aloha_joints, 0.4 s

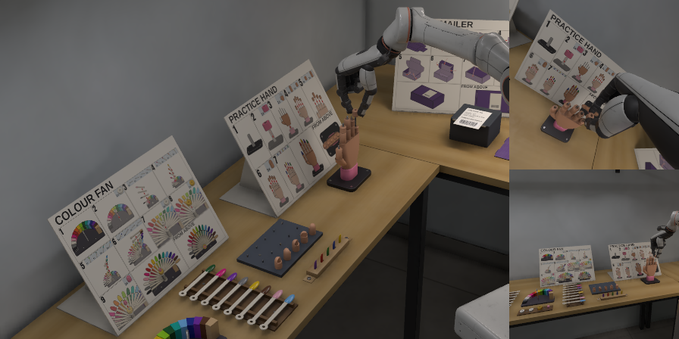R joints 2 19 76 6 62 -53, 737 69 210, 2 2 -100, 89 45 2, 4, tips 22 47 176, 23 80 178, 9 64 90, -14 60 79, -31 59 72. Torso joints 309. Base. Camera -857 1221 1200, 76 -40 -51, -49 -87 -6
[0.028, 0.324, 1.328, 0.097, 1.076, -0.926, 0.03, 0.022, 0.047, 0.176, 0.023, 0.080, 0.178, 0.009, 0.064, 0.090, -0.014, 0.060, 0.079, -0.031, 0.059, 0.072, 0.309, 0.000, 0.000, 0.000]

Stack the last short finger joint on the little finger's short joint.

[0.031, 0.323, 1.391, 0.148, 1.004, -0.941, 0.00, 0.023, 0.056, 0.174, 0.025, 0.071, 0.175, 0.009, 0.064, 0.090, -0.015, 0.060, 0.079, -0.031, 0.059, 0.072, 0.309, 0.000, 0.000, 0.000]
